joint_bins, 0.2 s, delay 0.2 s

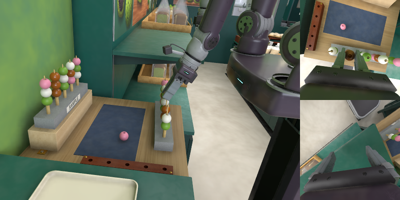R joints 54 -6 26 122 0 38 -29, 218 -405 259, 0 0 -100, 43 90 0, 94. L joints -42 10 46 110 -105 19 -32, 363 7 142, 44 3 -90, 5 -100 0, 31. Torso joints 787. Base. Camera 393 740 450, 3 -91 -42, -99 -8 9

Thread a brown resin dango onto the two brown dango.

128 128 128 128 128 128 128 255 128 130 135 122 123 129 133 1 128 128 128 128
